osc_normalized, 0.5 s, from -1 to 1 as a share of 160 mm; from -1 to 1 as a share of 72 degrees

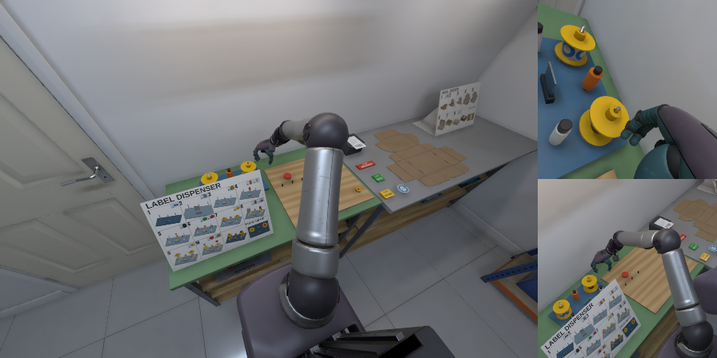R 666 -111 132, 0 -1 -100, 75 66 0, 52, tips 15 13 124, 24 80 125, 7 80 125, -10 39 65, -22 40 57. Base. Camera 16 123 763, 62 -25 -75, -37 -93 0

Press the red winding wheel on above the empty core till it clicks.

[-0.280, -0.548, -0.168, 0.006, 0.000, 0.065, -0.07, 0.000, 0.000, 0.000, 0.000, 0.000, 0.000, 0.000, 0.000, 0.000, 0.000, 0.006, -0.001, 0.005, -0.006, 0.005, 0.000, 0.000, 0.000]
